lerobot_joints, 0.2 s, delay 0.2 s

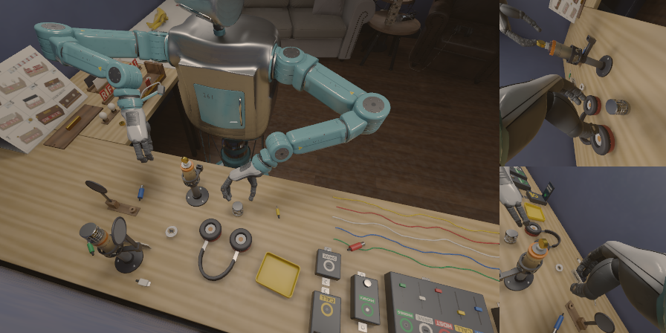R joints 123 48 -103 130 69 -63 65, 459 -116 260, 7 2 -100, 90 42 7, 27, tips 15 26 124, 21 68 125, 4 68 125. L joints 92 64 -98 126 65 -37 -16, 464 174 130, 42 5 -91, -19 98 -3, 56, tips 15 -12 125, 21 -82 126, 4 -83 125. Torso joints 284. Base. Camera 834 302 823, -58 -15 -80, -26 97 0
{"right_j1.pos": 122.5, "right_j2.pos": 47.8, "right_j3.pos": -102.7, "right_j4.pos": 129.7, "right_j5.pos": 68.9, "right_j6.pos": -63.1, "right_j7.pos": 64.9, "right_grip.pos": 28, "right_thumb_x.pos": 14.9, "right_thumb_y.pos": 26.1, "right_thumb_z.pos": 124.2, "right_index_x.pos": 20.9, "right_index_y.pos": 67.7, "right_index_z.pos": 125.1, "right_middle_x.pos": 4.1, "right_middle_y.pos": 67.9, "right_middle_z.pos": 125.1, "left_j1.pos": 91.6, "left_j2.pos": 64.4, "left_j3.pos": -97.5, "left_j4.pos": 126.3, "left_j5.pos": 65.4, "left_j6.pos": -37.4, "left_j7.pos": -16.5, "left_grip.pos": 58, "left_thumb_x.pos": 14.8, "left_thumb_y.pos": -11.5, "left_thumb_z.pos": 124.6, "left_index_x.pos": 21.3, "left_index_y.pos": -82.2, "left_index_z.pos": 125.7, "left_middle_x.pos": 4.5, "left_middle_y.pos": -82.7, "left_middle_z.pos": 125.4, "t1.pos": 283.5, "forward.pos": 0.0, "left.pos": 0.0, "turn_left.pos": 0.0}

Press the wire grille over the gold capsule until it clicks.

{"right_j1.pos": 119.5, "right_j2.pos": 73.6, "right_j3.pos": -107.0, "right_j4.pos": 127.0, "right_j5.pos": 79.5, "right_j6.pos": -43.0, "right_j7.pos": 6.1, "right_grip.pos": 28, "right_thumb_x.pos": 14.8, "right_thumb_y.pos": 26.4, "right_thumb_z.pos": 124.2, "right_index_x.pos": 20.9, "right_index_y.pos": 68.0, "right_index_z.pos": 125.1, "right_middle_x.pos": 4.1, "right_middle_y.pos": 68.0, "right_middle_z.pos": 125.0, "left_j1.pos": 88.1, "left_j2.pos": 61.1, "left_j3.pos": -96.9, "left_j4.pos": 125.9, "left_j5.pos": 60.7, "left_j6.pos": -38.2, "left_j7.pos": -15.3, "left_grip.pos": 59, "left_thumb_x.pos": 14.9, "left_thumb_y.pos": -11.2, "left_thumb_z.pos": 124.6, "left_index_x.pos": 21.3, "left_index_y.pos": -82.4, "left_index_z.pos": 125.7, "left_middle_x.pos": 4.5, "left_middle_y.pos": -82.8, "left_middle_z.pos": 125.4, "t1.pos": 284.2, "forward.pos": 0.0, "left.pos": 0.1, "turn_left.pos": 0.0}
